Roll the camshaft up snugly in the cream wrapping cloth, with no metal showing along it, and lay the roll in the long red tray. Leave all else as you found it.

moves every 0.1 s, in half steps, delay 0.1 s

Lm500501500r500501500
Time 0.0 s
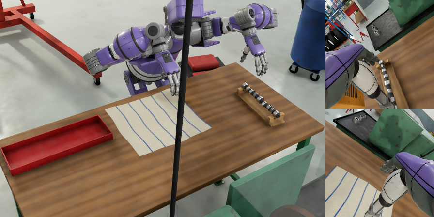C538 R520741596500600500553500415096t515488623i521606624m504606625r487607622e442733621 L609743638500600500447500585096t515512623i521394624m504394625r487393622e639723715

L502502499500494500500t500494501i500506501m500506500r500506500
L506508498500486500500t500489501i500511501m500512500r500512500
L508514497500478500500t500489501i500512501m500512500r500512500
L511518498498472501500t500488500i500512500m500512500r500512500
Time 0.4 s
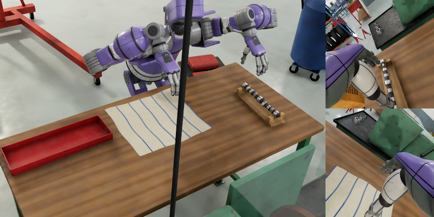C538 R520741596500600500553500415096t515488623i521606624m504606625r487607622e442733621 L610744638500600500442500581086t515504624i521404626m504403625r488402622e639722715

L512520497498466501500t500488500i500511500m500512500r500512500
L514520495497462499500t500488500i500511500m500512500r500512500
L514522495499462498500t500498500i500500499m500501500r500506500
L514522495500464500500t500489500i500505500m500502500r500505500
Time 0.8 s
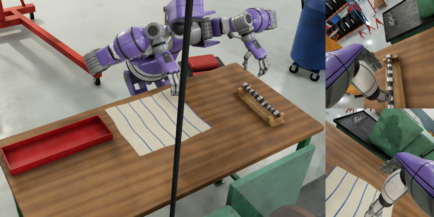C538 R520741596500600500553500415096t515488623i521606624m504606625r487607622e443733621 L613749637500600498423501564057t515490624i521417626m504417625r488417622e638723712

L514522495498464501500t500499500i500503500m500503500e493498483
L514522495497462499500t500497500i500505500m500505500r500503500e490488485
L515520497499462498500t500499500m500501500e487482485
L514520495500464500500t501484498i500508499m500503499e489488483
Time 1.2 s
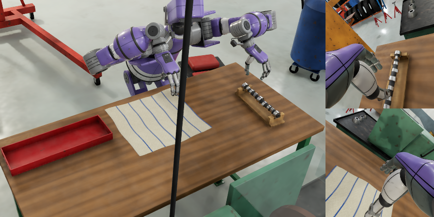C538 R520741596500600500553500415096t515488623i521606624m504606625r487607622e443733621 L616753636500600497409501541051t515486625i521421625m504420625r488421622e637722708

L514520495498464501500t500499500i500501500m500502500e489490483
L514522495498462501500t500494499i500504500m500504500e487486485
L514522495500462500500t499507501i500497501m500501501e483480482
L514522495500462500500e480478482
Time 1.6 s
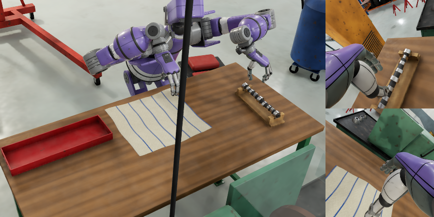C538 R520741596500600500553500415096t515488623i521606624m504606625r487607622e443733621 L619758635500600497401501515040t515479624i521425625m504423625r488421622e634719704

L514522495499464498500m500499500e485488481
L514520495497464499500t500502500e487494480
L514522495498464501500e484490480
L514522495498464501500e484492480
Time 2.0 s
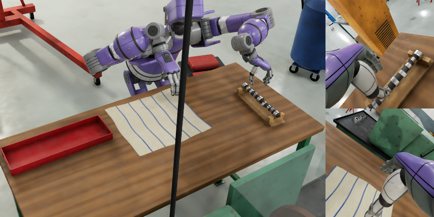C538 R520741596500600500553500415096t515488623i521606624m504606625r487607622e443732621 L622762634501600496401501487047t515484625i521422626m504422625r488421622e631716700

L512520497500466500500e484496477
L512518497500466500500e485494481
L511514498500472500500e484490484
L509512499499478498500
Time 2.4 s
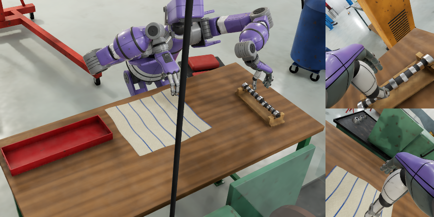C538 R520741596500600500553500415096t515488623i521606624m504606625r487607622e443732621 L625767633502600496407500463047t515484625i521422626m504422625r488421622e627715696

L506508498499488498500
hold
hold
L500500500500500500500
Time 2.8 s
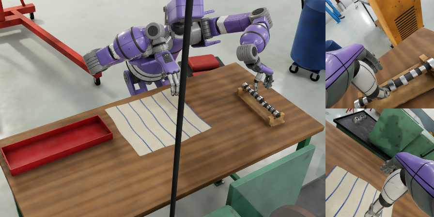C538 R520741596500600500553500415096t515488623i521606624m504606625r487607622e442732621 L626768633503600495410500456047t515484625i521422626m504422625r488421622e626714694

hold
L499512498
L501534494
L502552496
L502562496
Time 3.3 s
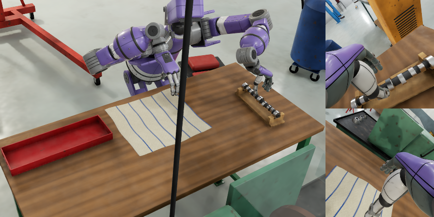C538 R519741596500600500553500415096t515488623i521606624m504606625r487607622e442732621 L626773632503600496410501456047t515484625i521422626m504422625r488421622e626716693

L502558499
L500546500
L500528500
hold
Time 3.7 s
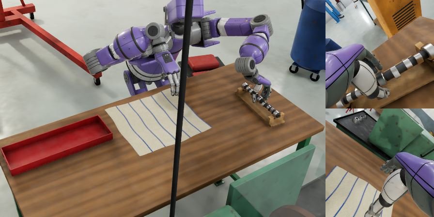C538 R520741596500600500553500415096t515488623i521606624m504606625r487607622e442732621 L626784632503600496410501456047t515484625i521422626m504422625r488421622e628722692

L500502500
L500500500
Lt500499500i500502500m500501500
Lt500494500i500506500m500505500r500505500
hold
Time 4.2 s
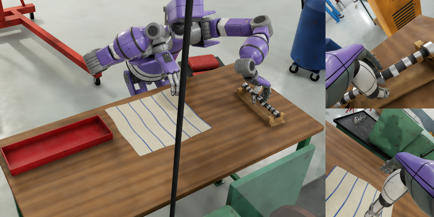C538 R520741596500600500553500415096t515488623i521606624m504606625r487607622e442732621 L626784632503600495410500456046t515484625i521423626m504423625r488422622e628723691

Lt500495500i500507500m500505500r500505500
Lt500495500i500507500m500505500r500505500
Lt500495500i500507500m500505500r500505500
Lt500495500i500507500m500505500r500505500
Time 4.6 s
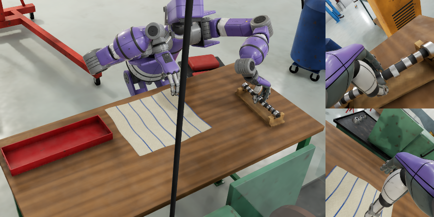C538 R520741596500600500553500415096t515488623i521606624m504606625r487607622e442732621 L626784632503600495410500456031t515477625i521432626m504430625r488429622e628723691

Lt500500499i500502500m500505500r500505500
Li500501499m500505500r500505500
Lm500505500r500505500
Lm500505500r500505500
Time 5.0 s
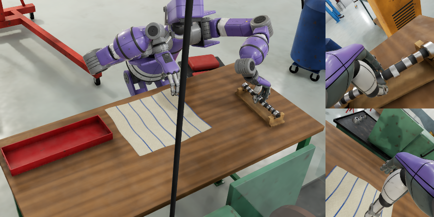C538 R520741596500600500553500415096t515488623i521606624m504606625r487607622e442732621 L626784632503600495410500456028t515477624i521433626m504436626r488435622e628723691

Lt500499500i500503499m500500499r500505500
Lt501485497i500510497m500503498
Lt503472492i499517495m500506497r500504498
Lt504465487i499521493m500509496r500506498
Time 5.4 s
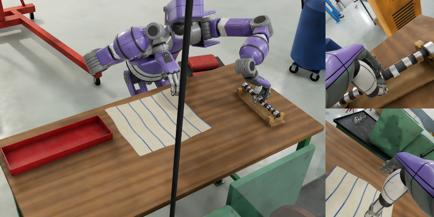C538 R520741596500600500553500415096t515488623i521606624m504606625r487607622e442732621 L626785632503600496410500456025t515476624i521434625m504438625r487439622e628723691

Lt502475492i499516495m500505498
Lr501505498
Lt502473491i499518494r501506498
Lt503469489i499520493m501505498r501507497
Lt503468488i499521493m501506498
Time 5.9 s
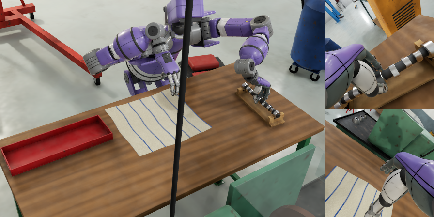C538 R520741596500600500553500415096t515488623i521606624m504606625r487607622e442732621 L626785632503600495410500456022t515474624i521435625m504440624r487439622e628723691

hold
Li499521492
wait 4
L500494500
hold
hold
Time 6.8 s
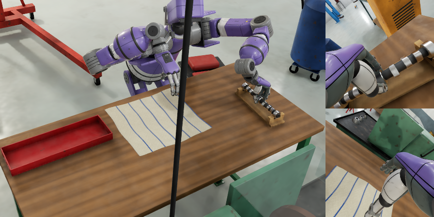C538 R520741596500600500553500415096t515488623i521606624m504606625r487607622e442732621 L626785632503600495410500456022t515474624i520435625m504440624r487439622e628723691

L498476504e497484507
L494458506t502468487m500504498e495474511
L494440509e497470517
L493432512e496470515
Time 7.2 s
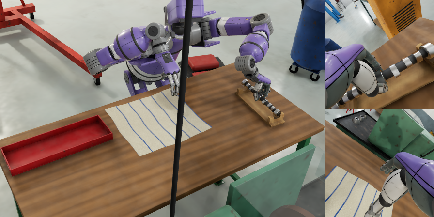C538 R520741596500600500553500415096t515488623i521606624m504606625r487607622e443733621 L626780633503600495410500456022t516474624i520434625m504440624r487440621e628720692

L494440509e495472513
L494454506e494478509
L496474505e497488507
L498486501e499496503
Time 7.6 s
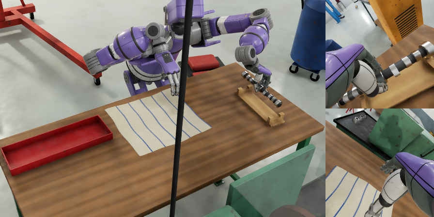C538 R520741596500600500553500415096t515488623i521606624m504606625r487607622e442732621 L625770634503600495410500456022t516474624i519434626m504440624r487439621e627716695

Le501500502
hold
hold
B499499500
Lt500469488i501522492m501504499r501505498 B498496500
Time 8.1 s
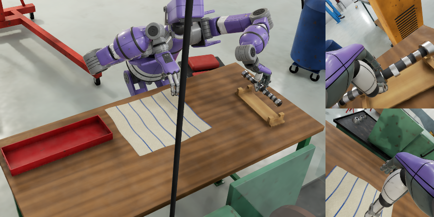C538 R520741596500600500553500415096t515488623i521606624m504606625r487607622e442732621 L624769634503600496410500456022t516474624i519434626m504440624r487439621e627715695

B497492500
B496489500
B494486500
L498494501 B493484500
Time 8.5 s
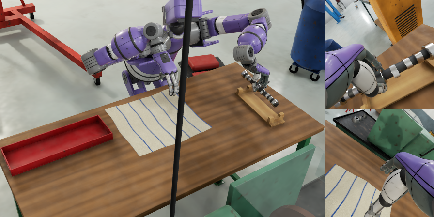C538 R517741595500600500553500415096t515488623i521606624m504606625r487607622e439732620 L622770634503600496410500456022t514473624i522434626m504439625r488437622e624715694

B492481500
B491479500
B490476501
B489473501
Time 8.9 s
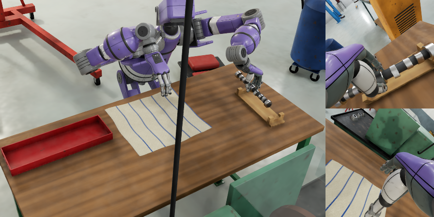C538 R508741594500600500553500415096t515488623i521606624m504606625r487607622e431732619 L613770633503600496410500456022t514473624i522434626m504439625r488437622e615715693

B488471500
B487469500
B486467500
B485466500
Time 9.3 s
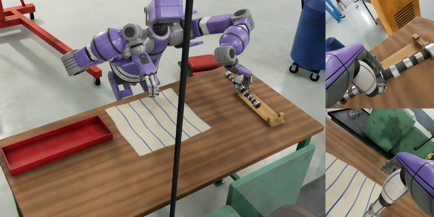C538 R496741592500600500553500415096t515488623i521606624m504606625r487607622e418732617 L600770631503600496410500456022t514473624i522434626m504439625r488437622e602715691

B485464500
Lt503469488 B484462501
B484461501
B483461500
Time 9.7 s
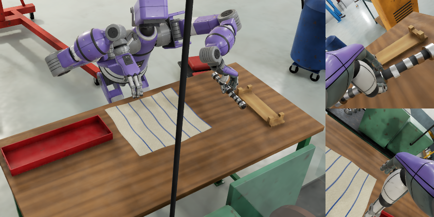C538 R479741589500600500553500415096t515488623i521606624m504606625r487607622e402732614 L584770628503600496410500456022t514473624i522434626m504439625r488437622e586715688

B483460500
B483460500
B483459501
B483459501
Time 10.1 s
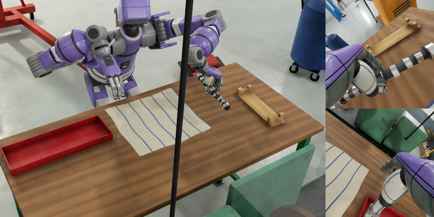C538 R461741586500600500553500415096t515488623i521606624m504606625r487607622e384732611 L566770626503600496410500456022t515473624i522434626m504439625r488437622e568715686

B483460500
B483460500
B484461500
B484462501
